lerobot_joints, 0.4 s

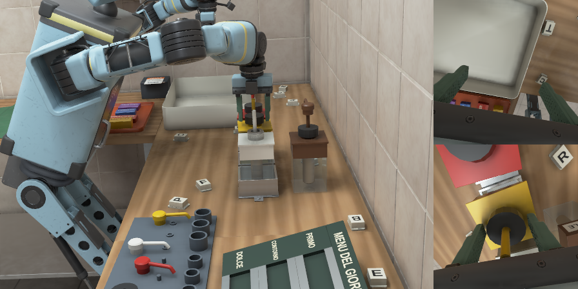R joints 132 27 -110 95 -75 77 160, 519 -121 174, 0 0 -100, 99 -11 0, 65. L joints 124 78 -74 117 104 -111 41, 383 404 291, 0 0 -100, -2 -100 0, 110. Torso joints 424. Base. Camera 481 -1792 684, -4 94 -33, 100 2 -6
{"right_j1.pos": 132.1, "right_j2.pos": 27.1, "right_j3.pos": -109.8, "right_j4.pos": 94.6, "right_j5.pos": -75.2, "right_j6.pos": 77.3, "right_j7.pos": 159.6, "right_grip.pos": 59, "left_j1.pos": 124.0, "left_j2.pos": 78.1, "left_j3.pos": -74.0, "left_j4.pos": 117.0, "left_j5.pos": 104.0, "left_j6.pos": -111.3, "left_j7.pos": 40.9, "left_grip.pos": 100, "t1.pos": 424.3, "forward.pos": 0.0, "left.pos": 0.0, "turn_left.pos": 0.0}

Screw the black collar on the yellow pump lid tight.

{"right_j1.pos": 130.1, "right_j2.pos": 27.6, "right_j3.pos": -106.7, "right_j4.pos": 94.4, "right_j5.pos": -77.1, "right_j6.pos": 79.7, "right_j7.pos": 110.8, "right_grip.pos": 59, "left_j1.pos": 124.2, "left_j2.pos": 78.1, "left_j3.pos": -73.9, "left_j4.pos": 116.9, "left_j5.pos": 104.1, "left_j6.pos": -111.5, "left_j7.pos": 41.0, "left_grip.pos": 100, "t1.pos": 423.3, "forward.pos": -0.2, "left.pos": -0.1, "turn_left.pos": 0.0}
